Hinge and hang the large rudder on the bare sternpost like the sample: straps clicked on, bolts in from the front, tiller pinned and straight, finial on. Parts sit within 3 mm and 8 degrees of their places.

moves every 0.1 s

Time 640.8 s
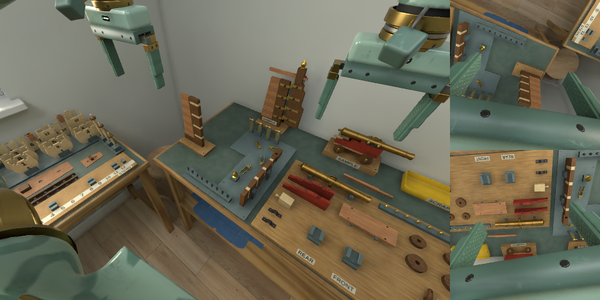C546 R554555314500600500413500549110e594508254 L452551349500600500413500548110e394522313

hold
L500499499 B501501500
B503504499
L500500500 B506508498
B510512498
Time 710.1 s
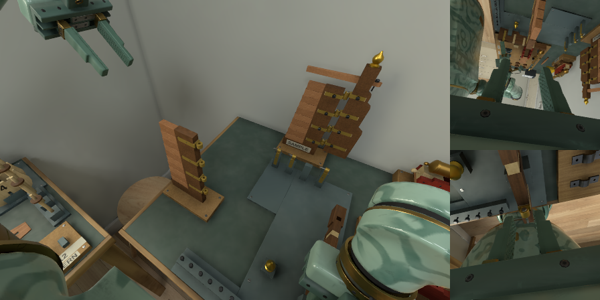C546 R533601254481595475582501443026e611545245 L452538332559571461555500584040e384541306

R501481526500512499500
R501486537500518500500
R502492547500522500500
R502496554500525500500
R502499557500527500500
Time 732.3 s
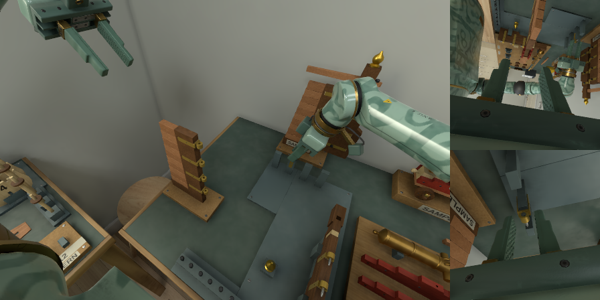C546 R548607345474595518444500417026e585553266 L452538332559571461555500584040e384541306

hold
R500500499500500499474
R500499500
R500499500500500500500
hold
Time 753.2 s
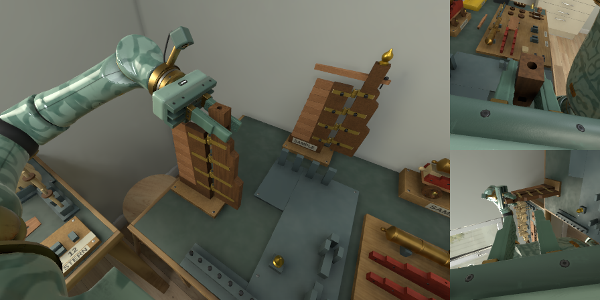C546 R598529281425540552541591490026e627539189 L503556310578531446443499418022e396565315

L512500505 B490506503
L512500505500501500500 B490506504
L513500505 B490507504
L514500506 B489507504
L515500506 B488507504
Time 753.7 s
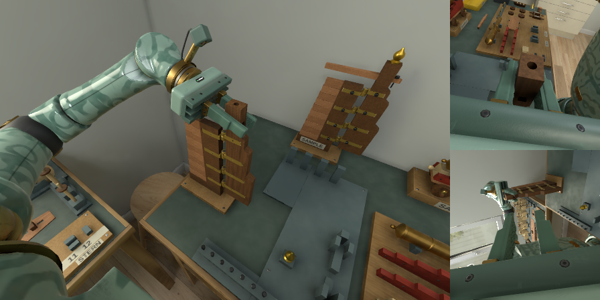C546 R598529281425540552541591490026e627539189 L510556313577531445442499418022e404567319

L515500506500501499500 B487507504
L516500506 B487508504
L517500507 B486508505
L518500507499500500500 B486508505
L518500507499501500500 B486508505
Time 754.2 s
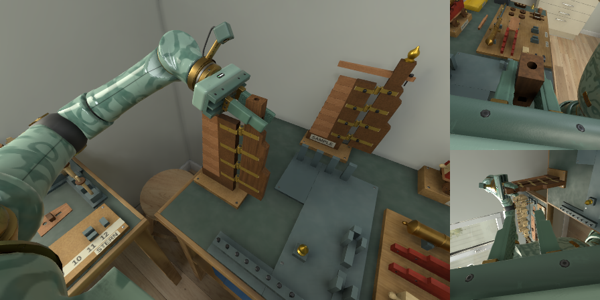C546 R598529281425540552541591490026e627539189 L519556317577530444441499419022e414569324

L518500507500501500500 B486509505
L518500507 B485509505
L518500507500501500500 B485509505
L519501507 B485509505
L519501507 B484509505
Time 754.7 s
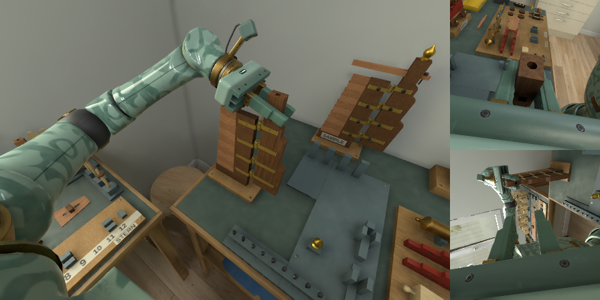C546 R598529281425540552541591490026e627539189 L528556320575530442439499421022e425569327

L519501507500500500500 B484509505
L519501506500501500500 B485509506
L519501506 B485509506
L519501507 B485509505
L519501507500501500500 B485509505
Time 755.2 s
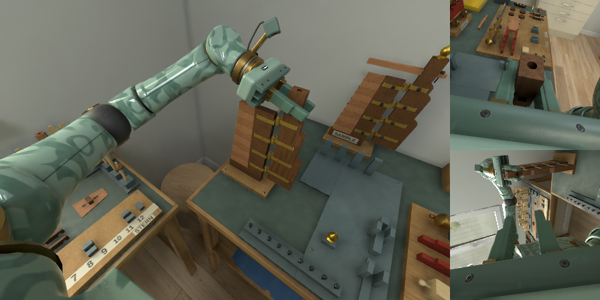C546 R598529281425540552541591490026e627539189 L539556324575530441438499422022e436568330

L518501506 B485509505
L518501506 B485508505
L518501506499500500500 B485508505
L517501505499501500500 B486508505
L517501504 B487508505
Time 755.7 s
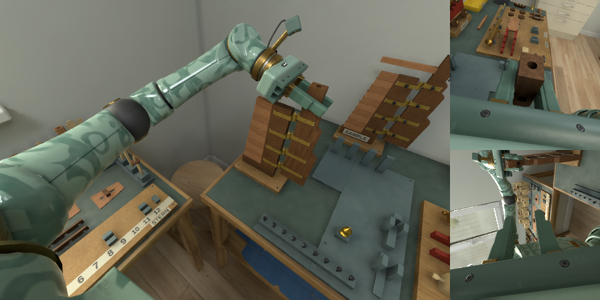C546 R598529281425540552541591490026e627539189 L549556328573530439436499423022e447565331

L516501504 B487508504
L515501504500500501500 B487507504
L514501504 B488507504
L514501503500500500500 B489507504
L513501503500500500500 B489507504
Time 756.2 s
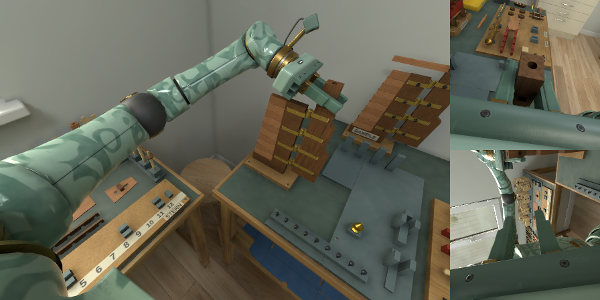C546 R598529281425540552541591490026e627539189 L557556330572530438435499424022e457562330

L512501503 B490506504
L511501502500500500500 B491505503
L510501502 B491505503
L509501502500500500500 B492505503
L508501501 B493504502
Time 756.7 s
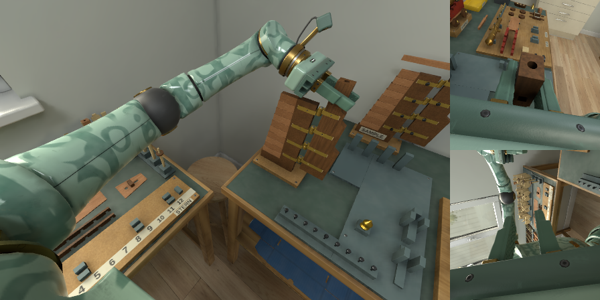C546 R598529281425540552541591490026e627539189 L564556332572530437434499425022e464558329

L506501501499500500500 B494504502
L506501501 B494503502
L505501500 B495503502
L503501500500500501500 B496502501
L502501499 B497502501
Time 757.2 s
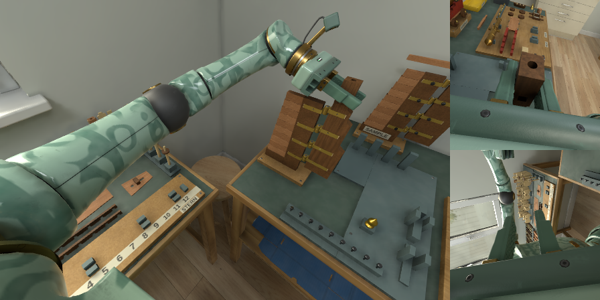C546 R598529281425540552541591490026e627539189 L567556333571530436434499425022e469556328

L501501499
B499501501
hold
hold
hold
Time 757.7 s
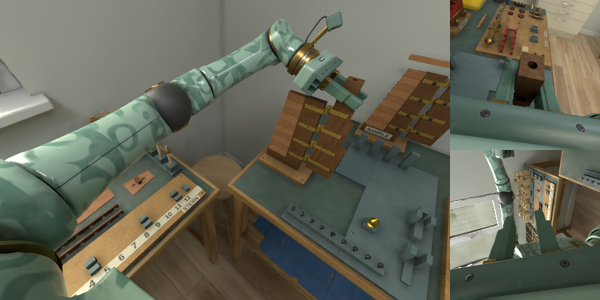C546 R598529281425540552541591490026e626539189 L568556333571531436433499425022e470555328

R492490496505497504490 L499498499500500500500
R484479493510494509500
R477467489516491515500
R474458486520489520500
R477451484522490524500
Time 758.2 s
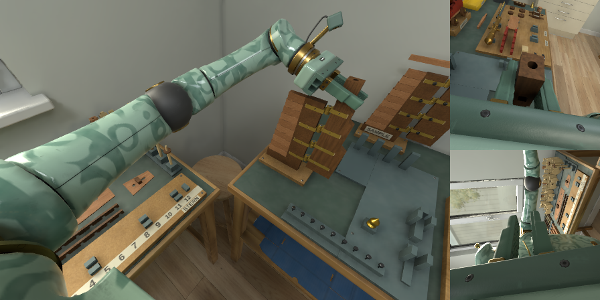C546 R589517278413514548523596514016e627542187 L568556333571531436433499425022e471555328

R484447484522493526500
R493446486520496528500
R501447488518499530500e499508496
R510450492515502532500e499507496
R519454497512504533500
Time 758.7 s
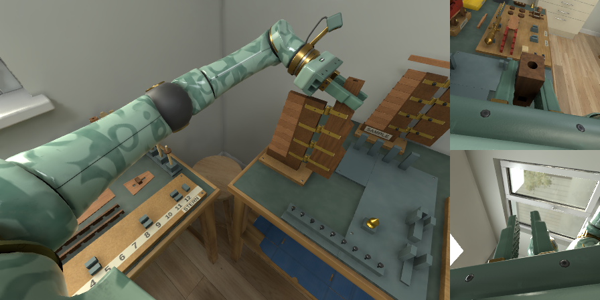C546 R586493272417461539480587544016e626546185 L568556333571531436433499425022e471555327

R527462505506506533500
R533470512501507534500
R537480519495508534500
R537492528490507532500e500513508
R531509538483505528500e500512509
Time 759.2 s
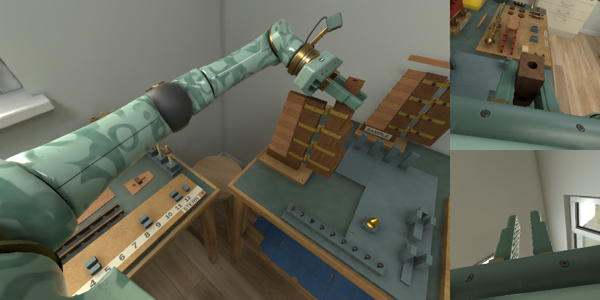C546 R604477279462420547438560551016e626552188 L568556333571531436433499425022e471555328

R522525547477503523500e500512511
R508539550473501515500
R495547549471499507500
R486552545471498501500
R480555541471497498500
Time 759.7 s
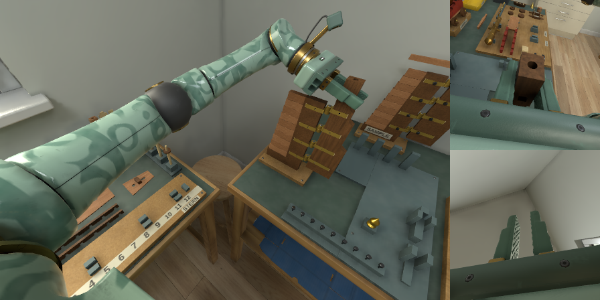C546 R607497304480444580425562525016e626556194 L568555333571531436433499425022e470555328

R476557536472495496500e498509515
R473559531472494494500e498508516
R470560524473493492500
R470561520474492491500
R467560515475490491500 L499499499
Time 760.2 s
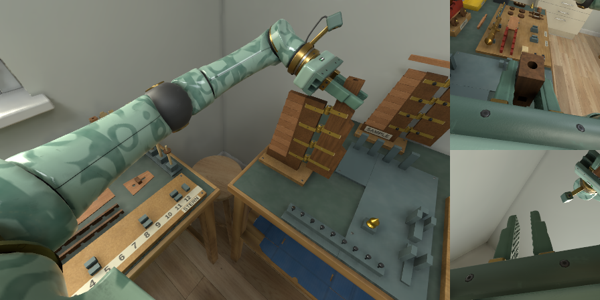C546 R594528320467490594432572483016e625560202 L568556333571531436433499425022e471555328

R465559511475489490500
R463560505475488488500
R462559501476486487500
R462558497477485486500
R462558493477484484500
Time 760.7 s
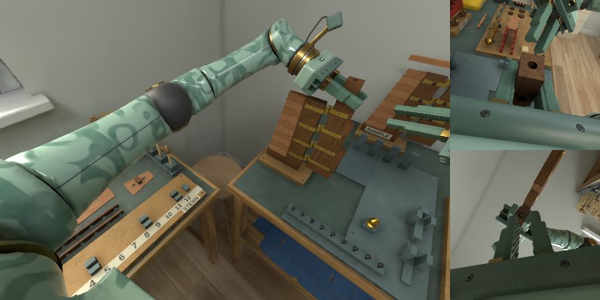C546 R577557323450533580453568443016e623560214 L568556333571531436433499425022e471555328

R463556488478482482500
R465553485479480481500e490492534
R468549483481479480500e488489535
R471544483483478480500
R474539483485477479500
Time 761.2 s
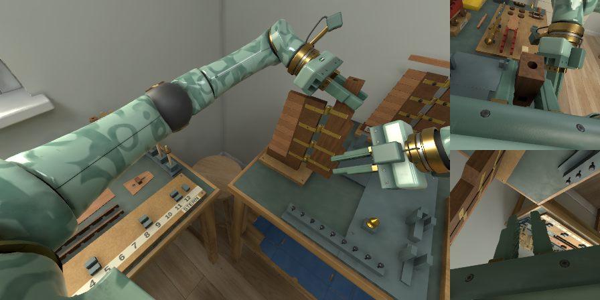C546 R557588316448577537504546411016e618556232 L568556333571531436433499425022e471555328

R476535483486477479500
R478530485488476479500
R480525487490475479500
R481520490492474479500
R483516493494475480500
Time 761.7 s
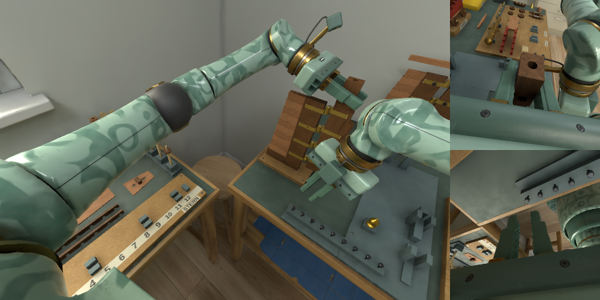C546 R546603309474597501556516419016e604551252 L568556333571531436433499425022e471555327

R486511495496479483500
R490508497497484488500
R494510499499492494500
R497514499500497498500
R499516499
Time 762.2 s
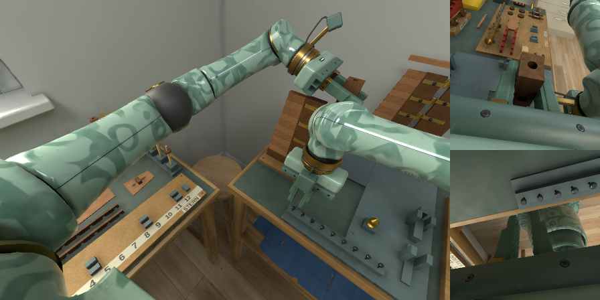C546 R541610308493599492575500434016e595551260 L568556333571531436433499425022e471555327

R499515499
R500510499
hold
hold
hold
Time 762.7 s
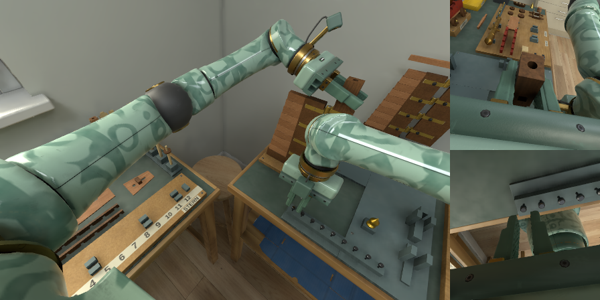C546 R542614308493599492575500434016e594554260 L568556333571531436433499425022e471555328

R499505500
R499511500501501500500
R499510499
R500505499
R500502499
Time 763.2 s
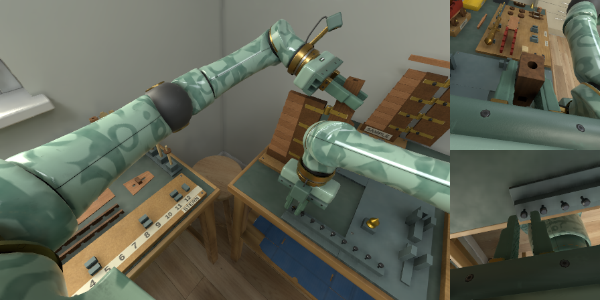C546 R542618308493599493575501434016e594556259 L568556333571531436433499425022e471555328

hold
hold
R499499499500500500484
hold
hold
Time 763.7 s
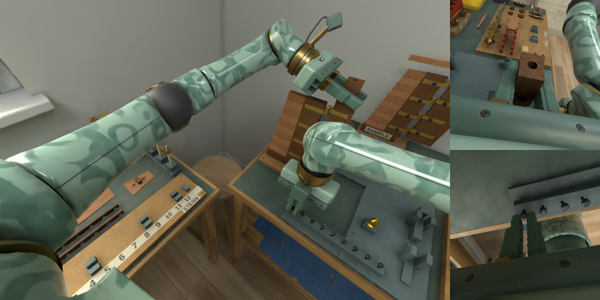C546 R542618308493599493575501433007e594557259 L568556333571531436433499425022e471555327

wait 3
R499494500
R500489499
R499487499
R500488499
R500489500501500499500
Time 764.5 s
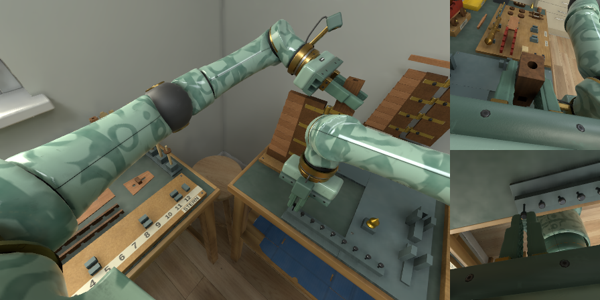C546 R541614308493599493575501433007e595554260 L568556333571531436433499426022e471555327

R500490502502500497500
R500491505506500494500
R501492509511500490500
R502496513517499486500
R503499518521499482500
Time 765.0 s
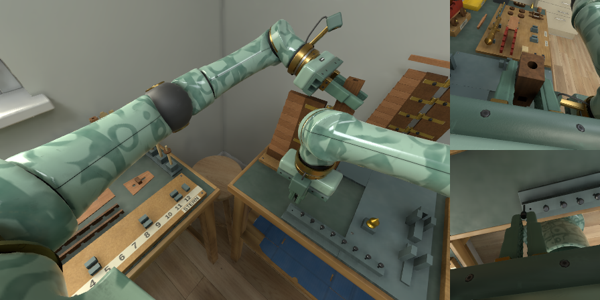C546 R542610312507599508575500434007e593549261 L568556333571531436433499426022e471555327

R502501520523500480500
R502502520524500479500
R502502520525499479500
R501501519525499479500
R501500519525499479500
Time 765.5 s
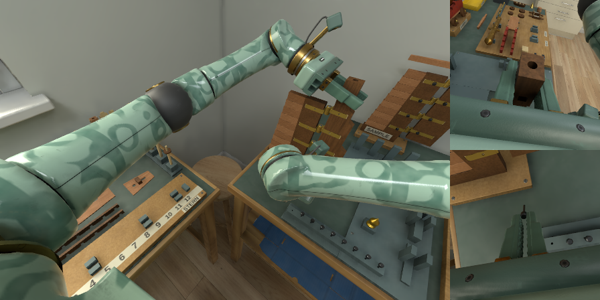C546 R544611323541578547576500435007e583547267 L568556333571531436433499426022e471555328

R501500518525500479500
R501500518525500479500
R500499517524499480500
R501498517523499481500e477530503
R502498516521500483500e485539498
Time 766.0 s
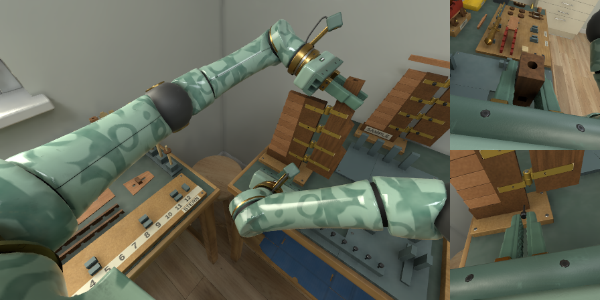C546 R545611333561532573576500436007e568555272 L568556333571531436433499426022e471555327

R504499515516500486500e491535495
R506499513511500490500e495524495
R507499509506500495500e500513496
R506500506e503506497
R504500503
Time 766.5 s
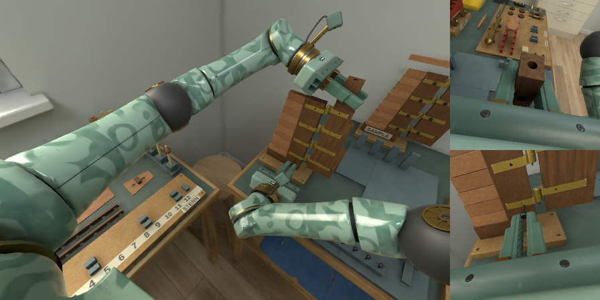C546 R547611339564509576577501436007e566567270 L568555333571531436433499425022e470555327

R501500500500500500500
R500499499
hold
hold
R500499501
R500499503500499499500e501503499
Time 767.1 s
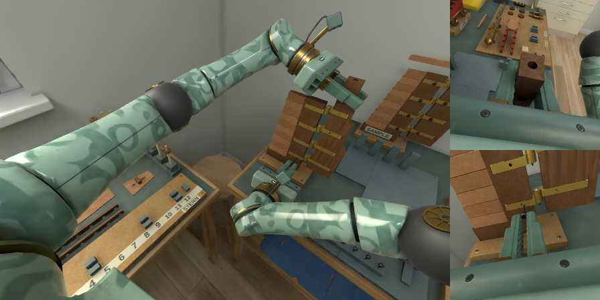C546 R548611340564509576577500436007e566567270 L568556333571531436433499425022e471555328

R501499504e502504498
R502500505500499500500e503503498
R503499504
R503500503
hold
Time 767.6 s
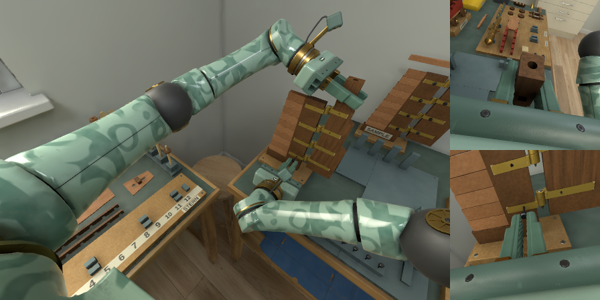C546 R549611342563509577577500437007e567568269 L568556333571531436433499425022e471555328

R500499500
hold
hold
R503498503
R506498507e502500499
R506499508e503502498
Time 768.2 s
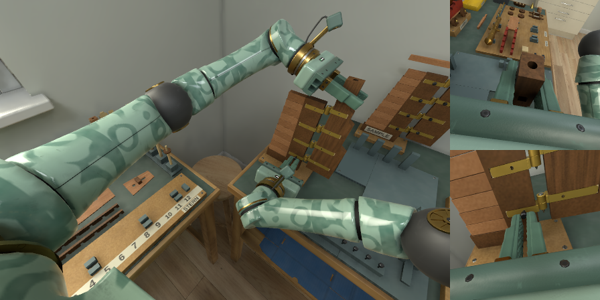C546 R551611344563509577577500437007e567567269 L568556333571531436433499425022e471555327

R505500506e502503499
R503499504e502501499
R503499503
hold
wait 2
R501499501
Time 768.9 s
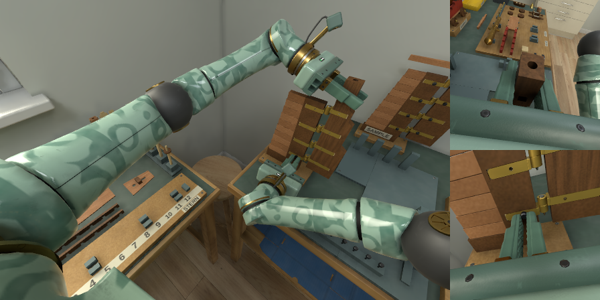C546 R552611346563509577577500437007e568568269 L568556333571531436433499426022e471555328

R500499499500500500510
R500499499500500500509
hold
hold
R498499498
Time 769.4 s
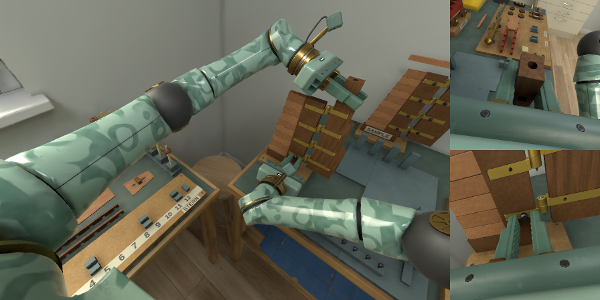C546 R552611346563509577577500437016e568568269 L568556333571531436433499425022e471555328

R495499495
R492499491
R491499489
R491499487498500501500
R492500483494500505500
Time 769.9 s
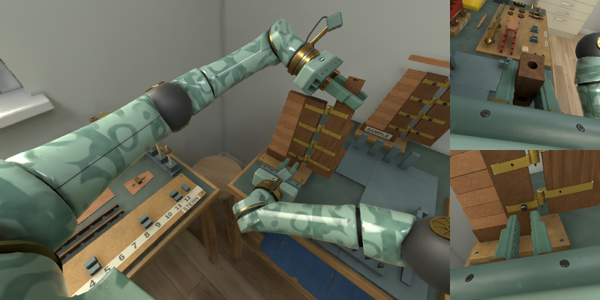C546 R548611341563512577577500437016e569570268 L568556333571531436433499425022e471555327

R492500479489500509500e514497497
R495499477483501513500e520492496
R498499476479501517500e525488495
R501499476476501520500
R502498476475501521500
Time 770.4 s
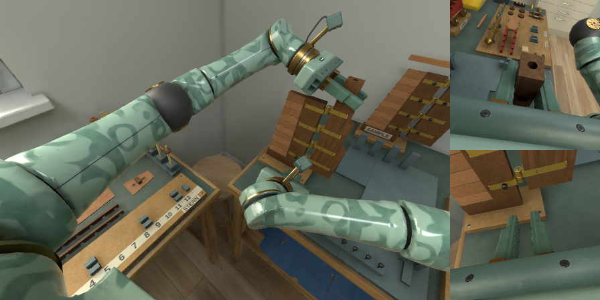C546 R547611329554554565577500436016e580566265 L568556333571531436433499425022e471555328

R501498475474501521500
R500497474474501521500
R500496474474501521500
R500495473474501522500
R499495473474501522500
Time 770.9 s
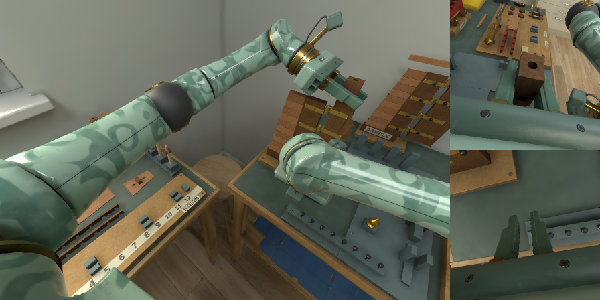C546 R547610315525592530576500435016e592561260 L568556333571531436433499425022e471555328

R499495473474501522500
R499497475476501520500
R499500478479501518500
R499506484484501513500
R499511490490501508500
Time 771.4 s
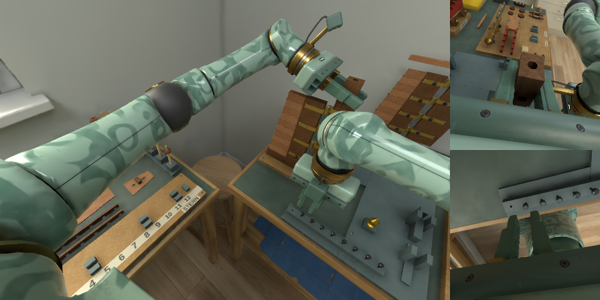C546 R547611305496600495575500434016e598560255 L568556333571531436433499425022e470555328

R499512495495500504500
R499510497
hold
R500501499
hold
hold
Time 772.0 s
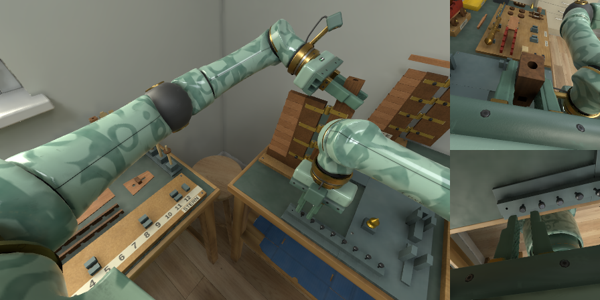C546 R547614304493599492575500434016e598563254 L568556333571531436433499425022e471555328

R499506500
R498511500501500500500
R498511500
R499505500
R500502500
